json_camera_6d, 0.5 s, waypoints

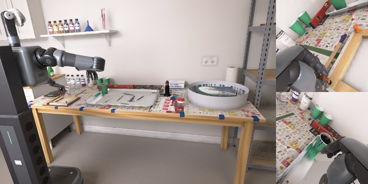R -440 -110 1621, 4 95 32, 16 -32 93, 96, tips 17 -13 122, 29 104 124, 6 107 125, -18 107 121. L -806 21 1836, 10 92 37, -70 33 -63, 3, tips 16 -38 122, 24 -58 125, 6 -57 125, -14 -43 56. Base. Camera 603, -6 -95 -31
{"right": {"position": [-0.440, -0.110, 1.621], "rotation": [-0.986, -0.017, 0.163, 0.160, -0.318, 0.934], "gripper": 0.096, "thumb": [0.017, -0.013, 0.122], "index": [0.029, 0.104, 0.124], "middle": [0.006, 0.107, 0.125], "ring": [-0.018, 0.107, 0.121]}, "left": {"position": [-0.806, 0.021, 1.836], "rotation": [0.704, 0.194, -0.683, -0.702, 0.331, -0.630], "gripper": 0.003, "thumb": [0.016, -0.038, 0.122], "index": [0.024, -0.058, 0.125], "middle": [0.006, -0.057, 0.125], "ring": [-0.014, -0.043, 0.056]}, "base": [0.000, 0.000, 0.000]}

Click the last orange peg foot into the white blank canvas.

{"right": {"position": [-0.440, -0.110, 1.621], "rotation": [-0.986, -0.017, 0.163, 0.160, -0.318, 0.934], "gripper": 0.096, "thumb": [0.017, -0.013, 0.122], "index": [0.029, 0.106, 0.124], "middle": [0.006, 0.107, 0.125], "ring": [-0.018, 0.107, 0.121]}, "left": {"position": [-0.805, 0.026, 1.837], "rotation": [0.704, 0.194, -0.683, -0.702, 0.331, -0.630], "gripper": 0.000, "thumb": [0.026, -0.081, 0.094], "index": [0.022, -0.030, 0.110], "middle": [0.006, -0.030, 0.106], "ring": [-0.013, -0.043, 0.056]}, "base": [0.000, 0.000, 0.000]}
